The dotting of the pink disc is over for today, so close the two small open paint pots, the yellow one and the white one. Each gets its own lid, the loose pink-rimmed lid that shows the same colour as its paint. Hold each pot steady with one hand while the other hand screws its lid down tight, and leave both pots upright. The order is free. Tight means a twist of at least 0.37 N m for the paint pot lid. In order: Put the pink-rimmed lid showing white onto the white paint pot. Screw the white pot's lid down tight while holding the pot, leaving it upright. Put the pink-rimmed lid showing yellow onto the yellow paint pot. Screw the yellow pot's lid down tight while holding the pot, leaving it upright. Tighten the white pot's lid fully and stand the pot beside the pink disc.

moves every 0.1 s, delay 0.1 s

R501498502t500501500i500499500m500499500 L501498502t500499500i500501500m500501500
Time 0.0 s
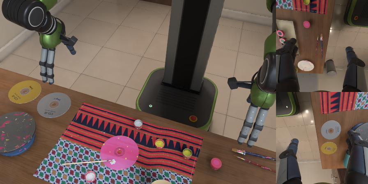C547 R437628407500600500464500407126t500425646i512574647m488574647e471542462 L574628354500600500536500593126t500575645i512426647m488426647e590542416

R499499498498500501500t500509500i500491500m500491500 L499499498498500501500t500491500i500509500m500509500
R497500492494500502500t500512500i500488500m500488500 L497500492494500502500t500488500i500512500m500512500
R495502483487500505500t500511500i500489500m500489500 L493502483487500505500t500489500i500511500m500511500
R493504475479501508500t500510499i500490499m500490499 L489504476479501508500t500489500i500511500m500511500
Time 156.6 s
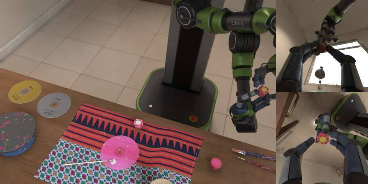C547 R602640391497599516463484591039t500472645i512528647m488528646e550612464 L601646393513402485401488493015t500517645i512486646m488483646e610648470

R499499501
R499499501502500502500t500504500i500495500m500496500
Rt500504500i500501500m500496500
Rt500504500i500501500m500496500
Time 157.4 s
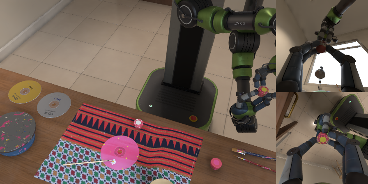C547 R602640391495598518465481592027t500479645i512525646m488522647e551610463 L601646394513402485401488493015t500517645i512486646m488483646e610648470

R499499501498527504500t500506498i500494499m500495498
R499499501498534505500m500494498
R499499501497538506500t500507498i500494499m500493498
R499499501497540506500t500508497i500494498m500493498
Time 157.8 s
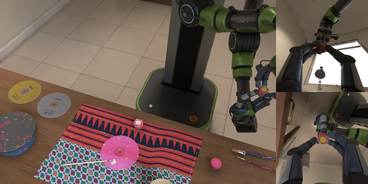C547 R602640391496598518492481598025t500480645i512523646m488521646e554609464 L601646394513402485401488493015t500517645i512486646m488483646e610648470

R499499501497540507500
R499499501497540507500t500509497i500494498m500491497
R499500501497541507500t500510497i500493498m500488497
R499500501497541507500t500510496m500486496
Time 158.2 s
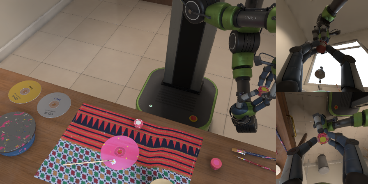C547 R602640391497598517534485593025t500480645i512523646m488521646e557604463 L601646394513402485401488493015t500517645i512486646m488483646e610648470

R499499502497540506500t500509497m500494499
R499499502497537506500t500507497i500495498m500497499
R499499502498532505500t500507498
R499499502499523504500m500495499
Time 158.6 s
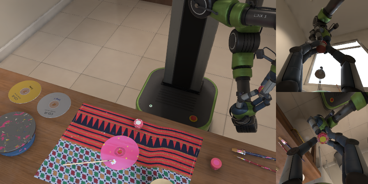C547 R602640391498599516569490571024t500480645i512523646m488520646e561596460 L601646394513402485401488493015t500517645i512486646m488483646e610648470

R499499502499514502500t500509497i500494499m500494498
R500499501t500510497i500493499m500493498
Rt500511496m500492497
Ri500492498m500491497
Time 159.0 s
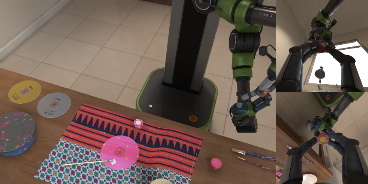C547 R602640392498599516580492560024t500480645i512522646m488520646e562593459 L601646393513402485401487494016t500516645i512485646m488483646e610648469

Rt500511496m500491498
Lt500482492i500516494m500514495
hold
hold
